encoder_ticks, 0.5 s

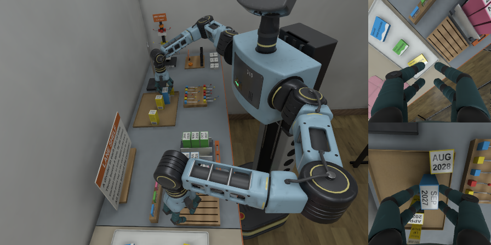R joints 108 98 -124 106 -97 76 29, 359 -488 894, 0 0 -100, -94 33 0, 31, tips 19 -24 130, 19 23 130, -19 23 130, -19 -24 131. L joints 101 63 -99 100 -85 90 -119, 479 307 1017, 0 0 -100, -92 -40 0, 17, tips 19 16 131, 19 -16 131, -19 -17 131, -19 16 131. Torso joints 724. Base. Camera 490 596 1656, -14 -70 -70, -95 30 -12
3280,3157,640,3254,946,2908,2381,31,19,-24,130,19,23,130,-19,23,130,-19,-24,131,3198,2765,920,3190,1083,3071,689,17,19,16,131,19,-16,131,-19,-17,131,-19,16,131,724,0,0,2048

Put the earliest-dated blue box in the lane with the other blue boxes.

3322,3189,766,3352,974,3075,2339,16,19,-17,129,19,12,127,-19,13,128,-19,-13,128,3198,2765,920,3190,1083,3071,689,17,19,16,131,19,-17,131,-19,-16,131,-19,16,131,724,0,0,2048
